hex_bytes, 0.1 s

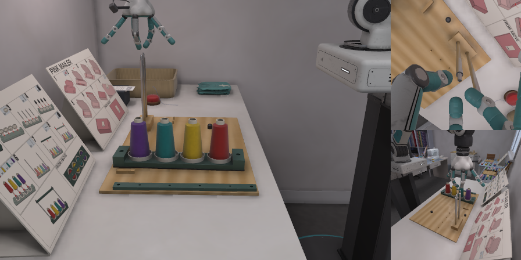R -181 158 1237, 0 100 0, 11 0 99, 24, tips 0 -20 147, 111 -36 131, 11 16 146, -12 16 147, -113 -37 129. Base. Camera 471, 0 35 94, 100 -1 0

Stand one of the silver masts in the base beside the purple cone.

807826827800800800D86800800800800800800800800800800800800800800800800800800
